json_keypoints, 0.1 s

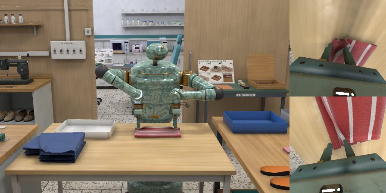R 395 -116 838, 5 0 -100, 100 1 5, 37. L 388 134 840, 4 -1 -100, 100 1 4, 37. Base. Camera 2317 -27 1490, -97 -2 -23, -2 100 -1
{"right": {"points": [388.9, -116.5, 958.3, 366.4, -116.2, 837.0, 423.4, -115.8, 839.9]}, "left": {"points": [383.0, 135.5, 960.3, 416.6, 134.6, 841.6, 359.9, 134.0, 839.2]}, "base": [0.0, 0.0, 0.000]}

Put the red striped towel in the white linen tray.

{"right": {"points": [381.8, -117.3, 965.9, 356.8, -117.1, 845.1, 413.9, -116.7, 846.8]}, "left": {"points": [376.3, 135.7, 967.9, 407.4, 134.7, 848.6, 350.8, 134.0, 847.3]}}
